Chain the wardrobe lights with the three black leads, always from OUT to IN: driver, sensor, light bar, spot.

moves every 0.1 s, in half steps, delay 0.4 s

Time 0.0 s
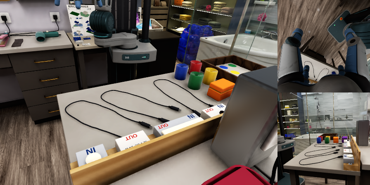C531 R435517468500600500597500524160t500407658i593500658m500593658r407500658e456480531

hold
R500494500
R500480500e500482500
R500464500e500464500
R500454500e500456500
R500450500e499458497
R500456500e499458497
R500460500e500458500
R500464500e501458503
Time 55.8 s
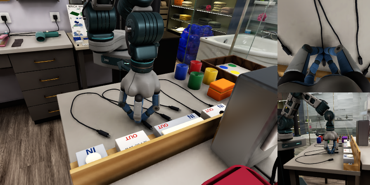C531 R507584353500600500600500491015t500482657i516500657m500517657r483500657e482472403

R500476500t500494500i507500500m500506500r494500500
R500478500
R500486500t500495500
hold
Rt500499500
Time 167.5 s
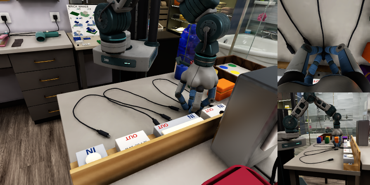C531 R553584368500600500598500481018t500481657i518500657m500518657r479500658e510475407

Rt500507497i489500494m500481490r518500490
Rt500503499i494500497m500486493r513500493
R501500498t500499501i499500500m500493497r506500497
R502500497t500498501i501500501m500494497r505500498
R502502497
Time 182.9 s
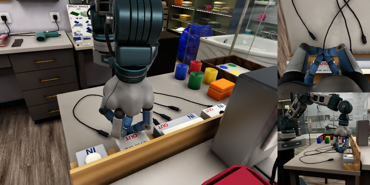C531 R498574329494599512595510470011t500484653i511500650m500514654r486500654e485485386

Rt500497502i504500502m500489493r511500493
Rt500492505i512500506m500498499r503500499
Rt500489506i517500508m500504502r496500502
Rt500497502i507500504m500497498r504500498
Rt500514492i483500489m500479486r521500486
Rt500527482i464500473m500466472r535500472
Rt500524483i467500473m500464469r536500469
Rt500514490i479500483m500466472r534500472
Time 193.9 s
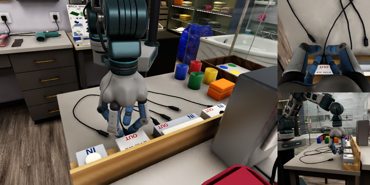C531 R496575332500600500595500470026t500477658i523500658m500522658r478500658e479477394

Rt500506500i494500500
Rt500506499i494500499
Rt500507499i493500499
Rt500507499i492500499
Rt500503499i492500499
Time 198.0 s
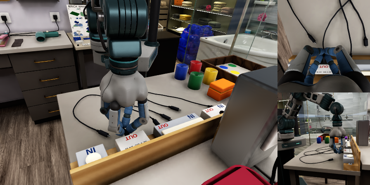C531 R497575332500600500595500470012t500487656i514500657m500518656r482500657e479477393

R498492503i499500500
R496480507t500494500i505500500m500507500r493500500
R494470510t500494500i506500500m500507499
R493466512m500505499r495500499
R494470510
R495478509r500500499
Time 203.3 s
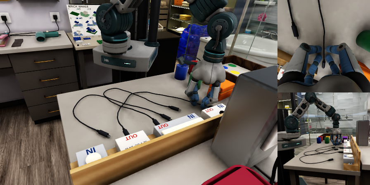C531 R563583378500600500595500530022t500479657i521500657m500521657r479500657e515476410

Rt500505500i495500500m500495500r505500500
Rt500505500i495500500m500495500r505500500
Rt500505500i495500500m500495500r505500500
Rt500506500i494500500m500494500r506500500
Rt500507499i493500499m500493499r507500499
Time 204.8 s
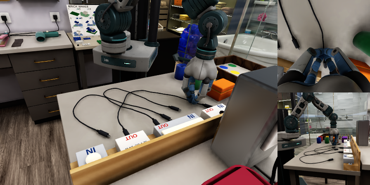C531 R557583382500600499599500511000t500492660i509500660m500509660r490500660e510473413

R497502501500502500500t500489499i510500499m500511499r490500499
Ri508500500m500509500r492500500
R500498500500500500500
R500500500i502500500
R500498500
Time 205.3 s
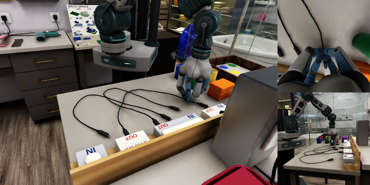C531 R555583383500600500600500503002t500489657i511500658m500511657r489500658e509472414

R500488500
R500478500t500494500i506500500m500506500r494500500
R500476500i507500500m500507500r493500500
R500482500t500495500
R500490500m500503500
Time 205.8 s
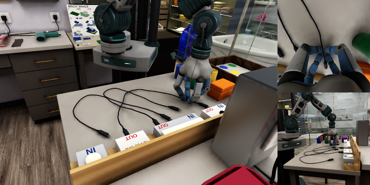C531 R555583383500600500600500503020t500480658i519500658m500519657r481500658e509472414

hold
hold
hold
hold
R512502491500496500500
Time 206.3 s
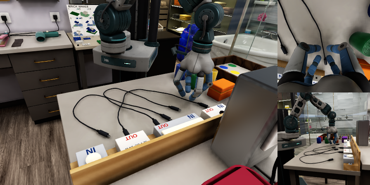C531 R555578383500600500600500503032t500474658i526500658m500526657r474500658e507470415

R527504481500490500500
R535506474500486500500
R535510474500486500500
R525514480
R515518490500496500500
R505516496
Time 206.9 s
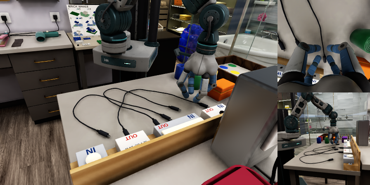C531 R558579381500600500600500508033t500474658i526500658m500526657r474500658e509471414

R501512498498498499500
hold
hold
hold
hold
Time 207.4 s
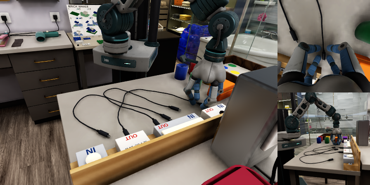C531 R563583377499600500599501514033t500474658i526500658m500526657r474500658e515476410

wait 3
R501500503
Rt500505500i494500500m500495500r506500500
R500500500i490500500m500490500r510500500
Rt500505500i495500500r505500500
Rt500505500i494500500m500495500r506500500
Rt500501499i499500499m500499499r502500499
Rt500506497i490500495m500491495r511500495
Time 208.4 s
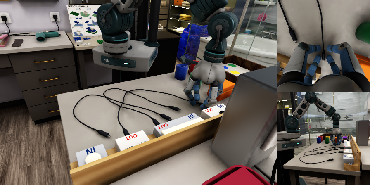C531 R563583377500600500599500514031t500475658i525500658m500525657r475500658e515476410

Rt500512493i480500488m500479488r522500488
Rt500518489i471500481m500469480r531500479
Rt500516490i475500483m500469479r532500478
Rt500512492i479500485m500474482r529500480
Rt500509495i484500490m500478487r523500486
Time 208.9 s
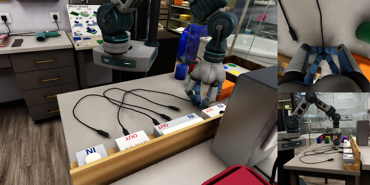C531 R563583377500600500599500514017t500482657i516500656m500518657r482500658e515476410

Rt500508496i485500491m500480488r521500487
R503500499
R504500497
Rt500508495i485500490
hold
hold
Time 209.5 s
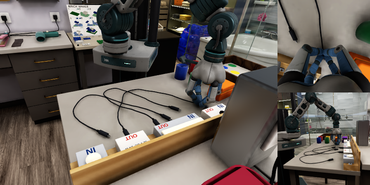C531 R563583377500600500599500514006t500488653i508500653m500514655r485500656e515476410

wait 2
Ri484500489
R501496498
R501488498500504500500
R499480497500510500500
R496474495498518499500
R495474493499528497500
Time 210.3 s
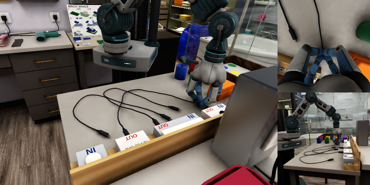C531 R564583377500600500599500514006t500488653i508500653m500514655r485500656e516476410

R494476490499534497500
R495480488498534499500t500510495i482499488m500478486r523499486
R497484489498532499500t500512493i479499485m500475483r526499483
R500486488498528499500t500514491i476499482m500472480r529499480
R501490487500522500500t500509494i482499488m500478486r522499486
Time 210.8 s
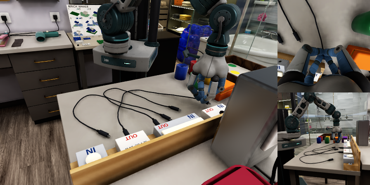C531 R563577375501600499600499497006t500488653i508500653m500514655r485500656e513474411

R503496486500514500500t500508495i486500490m500480487
R503500486500508500500m500480488r522500487
R503500490m500480487
hold
Ri485500490r522500486
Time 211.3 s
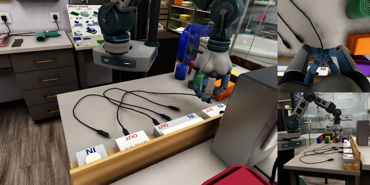C531 R563574372501600498596498472006t500488653i508500653m500513655r486500656e512473411

Rm500479487r523500486
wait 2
R504500493503500502500
R508500486507500504500
R509502484
R506502490502500501500
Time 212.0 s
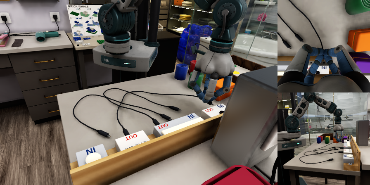C531 R564574370501600498595498470006t500488653i508500653m500513655r486500656e513473410

R503498490
R503498490
R505500491
R505500491t500510494i483500488m500478485r524500484
Rt500512493i480500486m500474482r527500482
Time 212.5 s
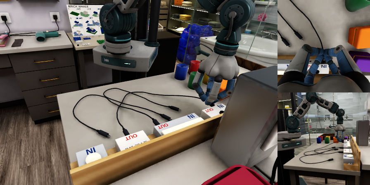C531 R565574368499600501595501470006t500488653i508500653m500513655r486500656e516476408

Rt500514491i478500483m500471478r531500478
Rt500515490i476500481m500468476r533500476
Rt500515490
Rt500515490r533500475
Rt500516490i476500481m500468475
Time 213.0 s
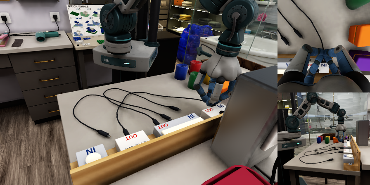C531 R566574366499600502595502470005t500489653i507500652m500513655r486500655e517477407

Rr534500474
Rt500514491i478500483m500469477r532500477
Rt500508495i485500489m500476484r525500484
Rt500502498i493500495m500484490r517500490
Rt500497501i501500500m500493496r509500496
Rt500491503i510500504m500502500r501500500
Rr501500500
R501498494t500499501i501500500m500495497r506500497
Rt500515492i480500487m500476485r523500485
Rt500526483i464500471m500463471r536500470
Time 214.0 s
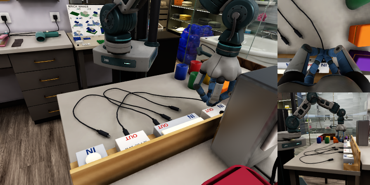C531 R566574366499600502595502470007t500487653i507500652m500514655r486500655e517477407

Rt500524483i466500470m500464469r534500469
Rt500492506i509500506m500506505r491500505
Rt500491506i510500506m500507504
Ri510500506m500507504r491500505
Rt500498500i502500500m500499499r500500499
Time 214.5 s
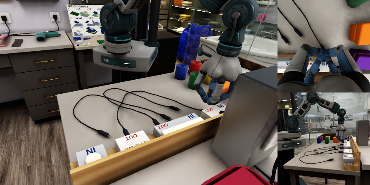C531 R566574365499600501595501470003t500488652i508500651m500510653r492500652e517477406

Rt500513492i481500488m500479487r521500487
Rt500501499i498500498m500497498r503500498
Rt500509496i486500492m500486492r514500492
Rt500504498i492500495m500490494r509500495
Rt500513493i480500487m500478485r521500486
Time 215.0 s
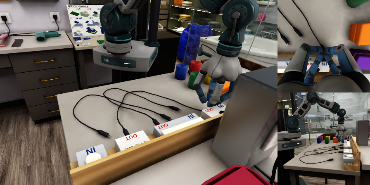C531 R566574365499600501595501470016t500481657i516500657m500516657r485500657e517477406

Rt500509495i484500490m500482488r517500489
Rt500503499i493500496m500491495r508500495
Rt500496502i502500501m500500499r499500500
Rt500493503i507500503m500505502r494500502
hold
Rt500504498i494500497m500492496r507500496
Rt500518490i475500483m500474482r525500483
Rt500527481i462500468m500462467r538500468
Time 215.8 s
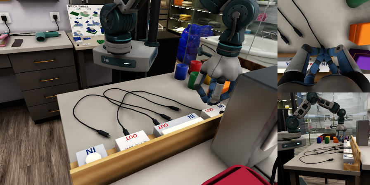C531 R566574365499600501595501470008t500486654i511500653m500512654r490500654e517477406

Rt500522484i467500471m500465469r533500470
Rt500515490i475500480m500472478r526500479
Rt500509494i483500487m500480485r518500486
Rt500504498i490500493m500488492r511500493
Rt500498501i498500498m500496497r502500498
Rt500493504i507500503m500505502r494500503
Rt500492503i508500503m500506502r492500503
Rt500496502i505500502m500503501r496500502
Rt500511493i484500490m500482489r517500489
Rt500524484i466500475m500466474r534500474
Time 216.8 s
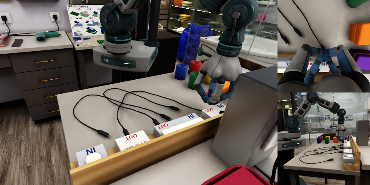C531 R566574365499600501595501470005t500487653i509500652m500511653r491500652e517477406

Rt500526482i464500470m500464469r536500469
Rt500517488i472500477m500470475r528500476
Rt500511493i480500484m500477483r521500483
Rt500506497i487500491m500485490r514500490
Rt500501500i495500497m500493496r506500496
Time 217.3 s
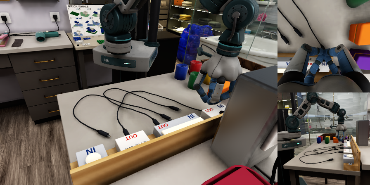C531 R566574365499600501595501470003t500488652i508500651m500511652r492500651e517477406

Rt500495503i503500502m500501501r497500501
Rt500491504i509500504m500508504r491500504
Rm500507503
Rt500504498i494500497m500494496r506500497
Rt500519489i474500482m500473481r526500482
Rt500529481i461500468m500460467r539500467
Rt500521485i469500473m500467472r531500472
Rt500514491i477500481m500474480r524500481
Rt500508495i484500488m500482487r517500488
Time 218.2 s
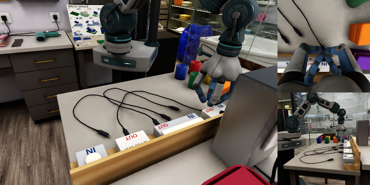C531 R566574365499600501595501470016t500481655i515500654m500516654r486500654e517477406

Rt500503498i492500494m500489493r509500494
Rt500488506i516500507m500515506r483500507
R495496509500498500500t500488505i513500505m500514505r486500505
R486492520500494500500i511500504m500511504r489500504
R476490523500480500500i505500502m500505502r495500502
R469492519500466500500t500497500i506500501m500504501r494500501
R467498514500458500500t500496501i507500502m500505502r492500502
R466500511500456500500r494500501
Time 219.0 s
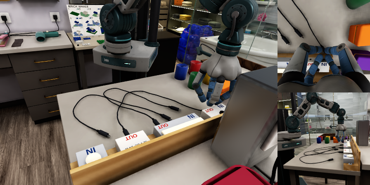C531 R565573367499600501596501471024t500478656i518500655m500521655r481500655e516476407

R472500509500458500500r497500501
R475500507500466500500t500500501m500501500
R483500506500476500500t500501500m500499500
R489498503501484498500r501500500
R495500502500490500500i499500500
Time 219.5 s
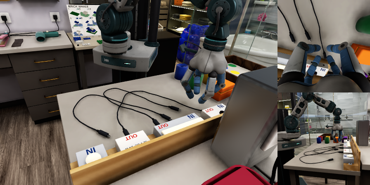C531 R557572371499600500600501504035t500473657i526500657m500527658r473500657e509472410

hold
R500500500500500500500
Rm500499500r501500500
hold
hold
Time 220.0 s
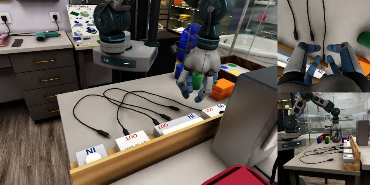C531 R554572372500600500597500522034t500474658i527500657m500527658r473500657e505471412

R498514499500502500500t500502500i498500500m500498500r502500500
R496530500500504500500t500505498i493500498m500492497r506500498
R496538500500504500500t500501500i499500500m500498500r501500500
R498536499t500506497i491500496m500490496r509500496
R497528501500502500500t500499501i502500501m500502501r499500501
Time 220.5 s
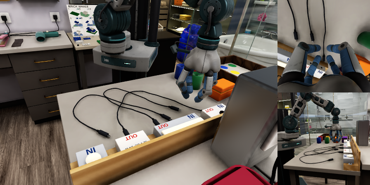C531 R554573372500600500598500522033t500474658i526500657m500526658r474500657e505471412

R498520499m500503501
R500516500
R500512500i502500501
hold
hold
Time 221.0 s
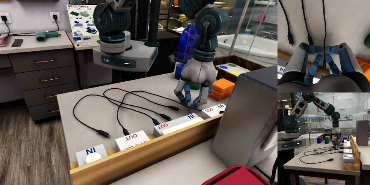C531 R553581372500600500598500519023t500478656i521500656m500520656r479500656e508474409

R500500500t500505500i495500500m500495500r505500500
hold
Rt500505500i495500500
Rt500505500i495500500m500495500r505500500
Rt500505500i495500500m500495500r505500500
Rt500505500i495500500m500495500r505500500
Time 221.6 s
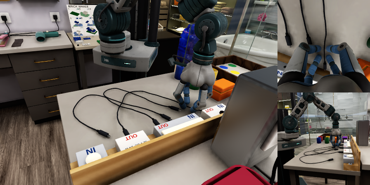C531 R553584372500600500598500519027t500477658i523500657m500523657r477500657e509474408

Rt500505500i495500500m500495500r505500500
Rt500505500i495500500m500495500r505500500
Rt500505500i495500500m500495500r505500500
Rt500506500i495500500m500495500r505500500
Rt500507499i494500499m500494499r506500499
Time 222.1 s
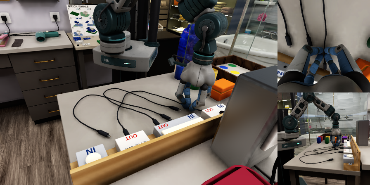C531 R553584372500600500598500519011t500485658i515500657m500515657r485500657e509474408

Rt500508499i493500499m500493499r507500499
Rt500509498i492500498m500492498r508500498
Ri491500498m500491498r509500498
Rt500512494i485500493m500486493r515500493
Rt500525484i466500477m500467477r534500477
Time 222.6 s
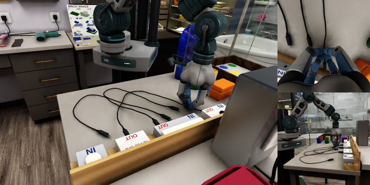C531 R553583372500600500598500519003t500490659i512500659m500512659r488500659e509474408

Rt500537473i452500458m500453458r548500458
Rt500539469i449500451m500450452r551500451
R500504504500502500500m500451453
R498504515500508500500i450500452r550500452
R496504528500518500500t500538470
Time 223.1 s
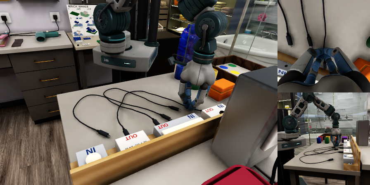C531 R553583372500600500598500519000t500491660i510500660m500509660r490500660e509474408

R495504538500524500500
R495504545502528501500
R496504544502528501500
R495504538502524501500
R495504529500518500500
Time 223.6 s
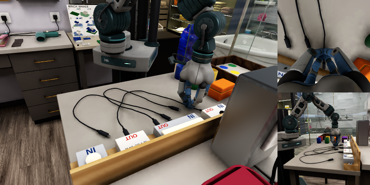C531 R553583374500600499599500512000t500493660i509500660m500508659r491500660e508473410

R495504520500512500500t500536472i451500453m500452454r549500453
R498504512502506501500t500527479i461500467m500463468r539500467
Rt500506492i487500488m500488489r513500488
Rt500490498i508500497m500509498r493500497
Rt500489499i510500499m500511499r490500499
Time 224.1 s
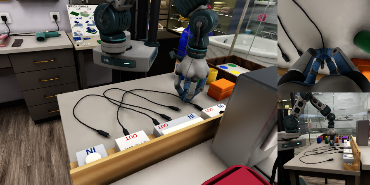C531 R552583384500600499599500490000t500493660i509500660m500508659r491500660e507470415

R499500502i508500500r492500500
hold
hold
R500498500
R500488500
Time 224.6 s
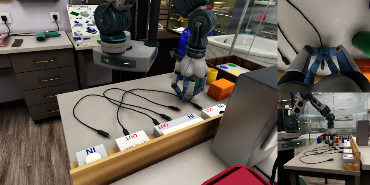C531 R551584385500600500599500487010t500485657i515500657m500514657r486500657e507470415

R500478500t500494500i506500500m500506500r494500500
R500476500i507500500r493500500
R500480500t500495500
hold
R500496500t500499500
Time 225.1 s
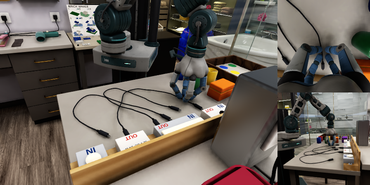C531 R551582385500600500599500487020t500481657i519500657m500520657r481500658e506470416

Rm500501500
hold
hold
R511502485
R520504468500502500500
R526506457
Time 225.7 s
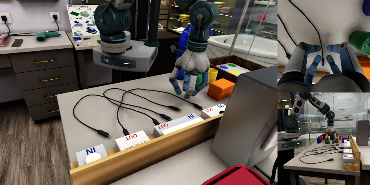C531 R551578385500600500599500487032t500474657i526500657m500526657r474500658e505468417

R526508457500502500500
R519514470
R513518482
R505516491
R501512498
